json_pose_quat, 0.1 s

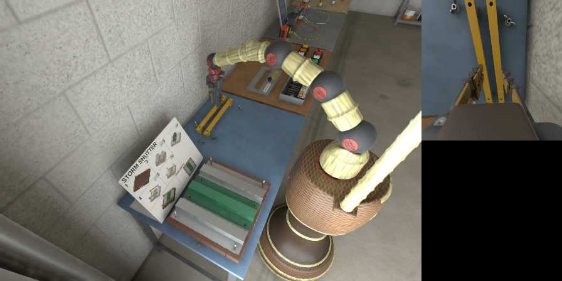R 776 -222 928, -1 1 -100, 100 -8 -1, 44. Base. Camera 226 769 1834, 34 -57 -75, -87 -49 -3
{"arm": {"position": [0.776, -0.222, 0.928], "rotation": [0.007, -0.735, -0.678, 0.002], "gripper": 0.044}, "base": [0.000, 0.000, 0.000]}

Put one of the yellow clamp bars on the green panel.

{"arm": {"position": [0.796, -0.253, 0.924], "rotation": [0.000, -0.708, -0.706, 0.001]}}
